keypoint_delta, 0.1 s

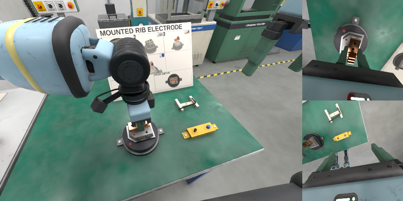R 268 129 225, 0 100 0, 99 0 15, 110. L -36 314 202, 1 100 0, -28 0 96, 28. Base. Head -8 46. Camera 396, 0 72 69, 100 0 0

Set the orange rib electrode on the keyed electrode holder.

R500500500 L500504500508500473492501527 B500500500
